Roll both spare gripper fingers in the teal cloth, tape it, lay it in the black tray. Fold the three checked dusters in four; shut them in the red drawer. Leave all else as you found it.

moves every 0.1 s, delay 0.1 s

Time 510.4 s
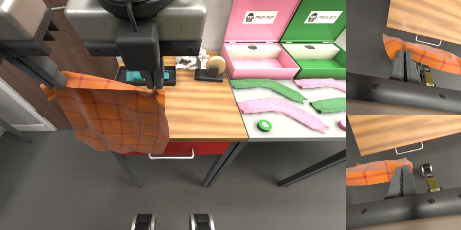C552 R492540298500596528600499500003e561493300 L453540298500596527600500500002e385509277 E500552

hold
hold
hold
hold
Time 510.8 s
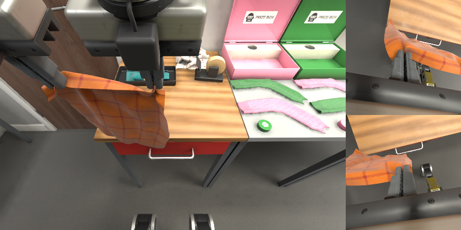C552 R492540298500596528600499500003e561493300 L453540298500596527600500500002e385509277 E500552

hold
hold
hold
hold
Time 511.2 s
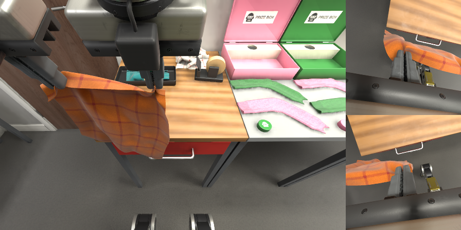C552 R492540298500596528600499500003e561493300 L453540298500596527600500500002e385509277 E500552

hold
hold
hold
hold
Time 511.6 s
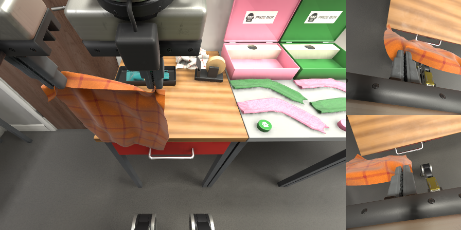C552 R492540298500596528600499500003e561493300 L453540298500596527600500500002e385509277 E500552

hold
hold
hold
hold
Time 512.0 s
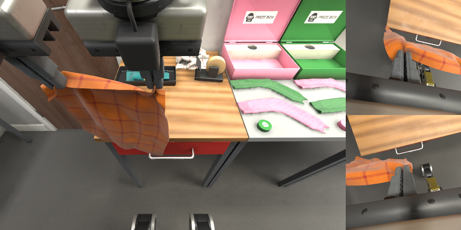C552 R492540298500596528600499500003e561493300 L453540298500596527600500500002e385509277 E500552

hold
hold
hold
hold
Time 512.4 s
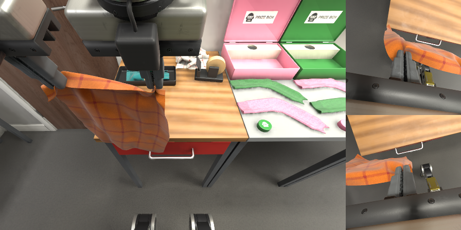C552 R492540298500596528600499500003e561493300 L453540298500596527600500500002e385509277 E500552

hold
hold
hold
hold
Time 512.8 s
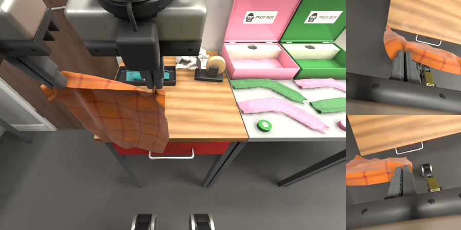C552 R492540298500596528600499500003e561493300 L453540298500596527600500500002e385509277 E500552

hold
hold
hold
hold
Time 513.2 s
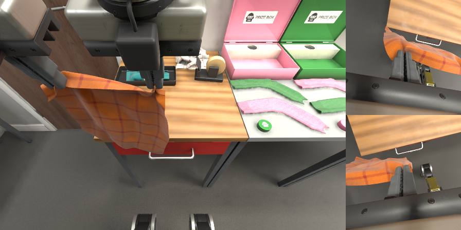C552 R492540298500596528600499500003e561493300 L453540298500596527600500500002e385509277 E500552

hold
hold
hold
hold
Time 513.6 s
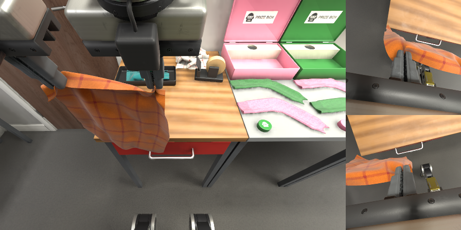C552 R492540298500596528600499500003e561493300 L453540298500596527600500500002e385509277 E500552

hold
hold
hold
hold
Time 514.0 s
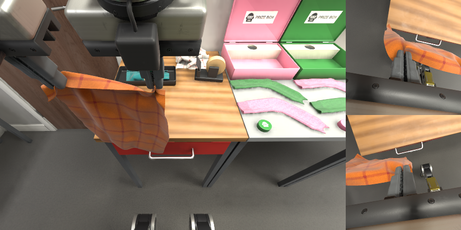C552 R492540298500596528600499500003e561493300 L453540298500596527600500500002e385509277 E500552

hold
hold
hold
hold
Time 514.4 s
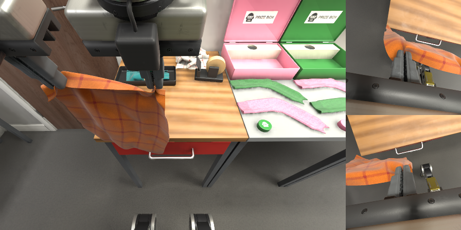C552 R492540298500596528600499500003e561493300 L453540298500596527600500500002e385509277 E500552

hold
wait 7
R503501496496500500500 L503501496496500500500
R506503492492500500500 L506502492492500500500
R507504491491500500500 L507504491491500500500
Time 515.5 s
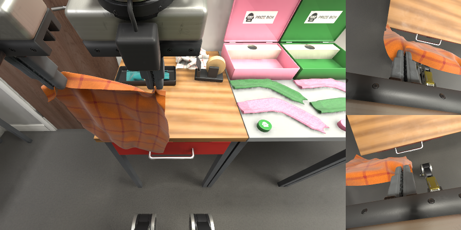C552 R492540298501597526600499500003e562493301 L454540298500597525600500500002e385509278 E500552

R506505492491500500500 L506505491492500500500
R504507494493499500500 L504507493494500500500
R503509497 L503509497497500500500
R503510498498500500500 L503511498498500500500
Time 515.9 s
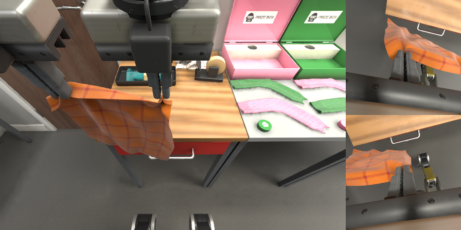C552 R495542294500599514600500501003e565497302 L456542294500599514600500501002e387509280 E500552

R503511499 L502511499498500500500
R502512499498500500500 L502511500
R501512500 L501512500499500500500
R501513501 L501514500
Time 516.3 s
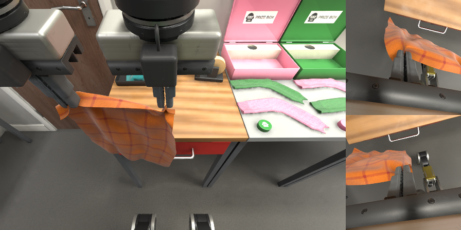C552 R496547294500599511600500501003e566500303 L457547294500599511600500501002e388511281 E500552

R501515501 L500515501
R500516501 L500515501
R500516501 L500515501
R500516501 L500516502
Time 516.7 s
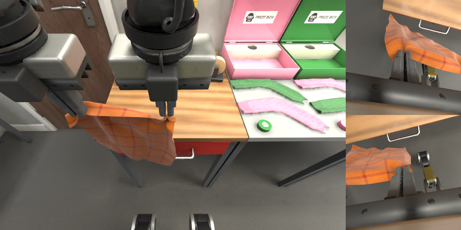C552 R496553294500599510600500501003e566503304 L457553294500599511600500501002e387515282 E500552

R500514502 L500515502
R500509501 L500509501
R500503500
hold
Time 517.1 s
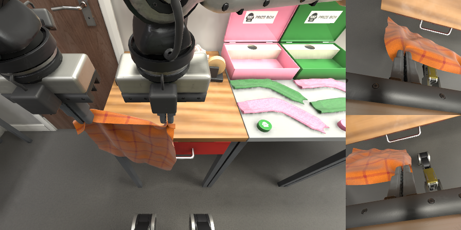C552 R496559295500599510600500501003e566506305 L457559295500599511600500501002e387518282 E500552

hold
L500500500
hold
hold
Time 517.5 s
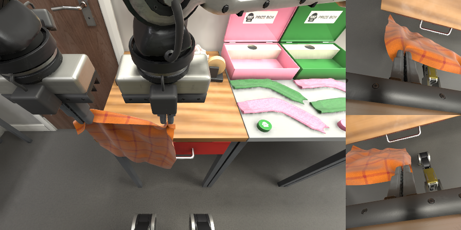C552 R496559295500599510600500501003e566506305 L457559295500599511600500501002e387518282 E500552

R500500501
hold
hold
hold
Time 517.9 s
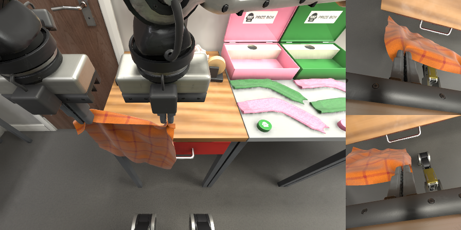C552 R496559295500599511600500501003e566506305 L457559295500599511600500501002e387518282 E500552

hold
hold
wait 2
R500500509 L500501509
R500501518501501500500 L500502518
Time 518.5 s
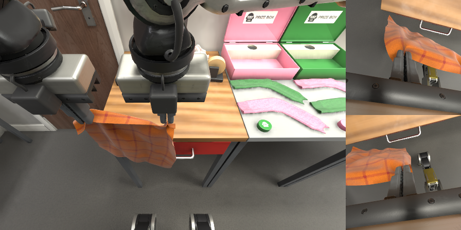C552 R496559295500599510600500501003e566506305 L457559295500599511600500501002e387518282 E500552

R500503522 L500503522501500500500
R500503521501500500500 L500502521
R500502520502500500500 L500502520501500500500
R500502521 L500503521502500500500
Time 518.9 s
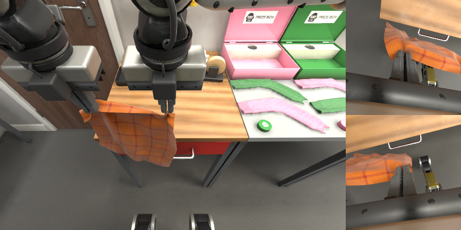C552 R496560303500599511600500500003e568508305 L457560303500599511600500501002e388519283 E500552

R500503521501500501500 L500503522e503499503
R500504521501500501500 L500503522
R500505522502500500500 L500505522502500500500
R499506523 L499507522
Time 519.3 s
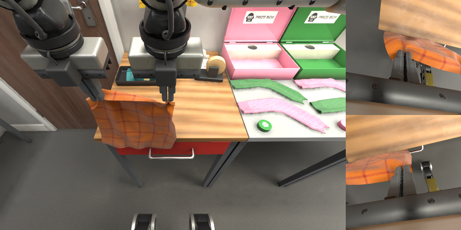C552 R496561312500599513600500500003e568509305 L457561312500599513600500501002e389519285 E500552

R499508523 L498508522
R499509522501500500500 L499508523501500500500
R499508523502500500500 L500508523502500500500
R499508523502500500500 L499508523
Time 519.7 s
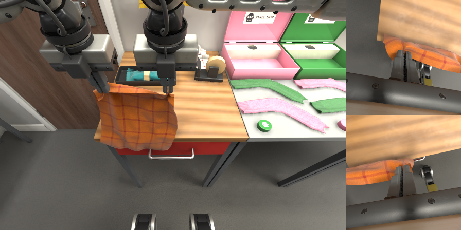C552 R496564322500599515600500500003e568512306 L457565322500599514600500501002e391522287 E500552

R499508523 L499509523502500500500
R499508523501500500500 L499509523
R499508523502500500500 L499508522
R499508522 L499507522502500500500
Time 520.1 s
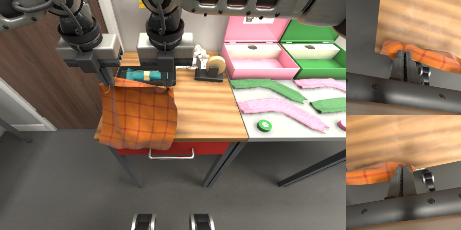C552 R495568332500599516600500500003e566514307 L457568332500599517600500500002e393524290 E500552

R499507522502500500500 L499507523
R499507523 L499507523
R499507523 L499507523501500500500
R499507523501500501500 L499507523502500500500
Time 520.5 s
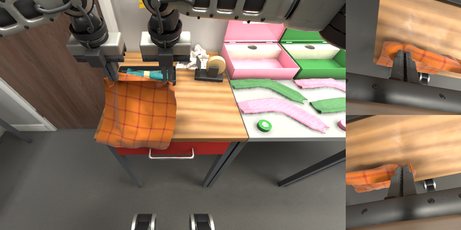C552 R495571342500598519600500500003e563517308 L456571342500598518600500500002e396525292 E500552

R500507523502500501500 L499507523
R499507523502500500500 L499506523502500500500
R499506523502500500500 L499506523502500500500
R499505523503500500500 L499505522503500500500
